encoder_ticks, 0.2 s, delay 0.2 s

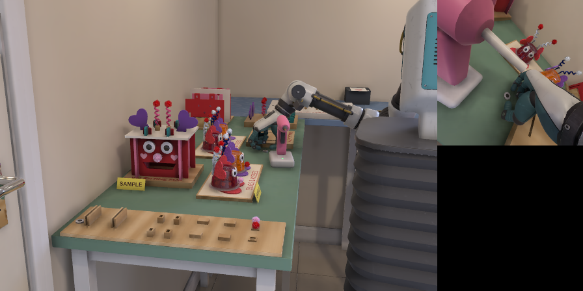R joints 9 28 108 40 -77 -15, 474 -312 1, 0 0 -100, 91 41 0, 15, tips 17 26 106, 17 68 108, 6 44 73, -10 41 63, -22 40 57. Torso joints 360. Base. Camera 79 1146 434, 35 -90 -27, -93 -36 0
2146,2369,3274,2504,1175,1881,15,17,26,106,17,68,108,6,44,73,-10,41,63,-22,40,57,360,0,0,2048

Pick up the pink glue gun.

2173,2409,3330,2536,1118,1934,15,17,26,107,17,69,108,6,44,74,-10,40,65,-22,39,59,360,0,0,2048
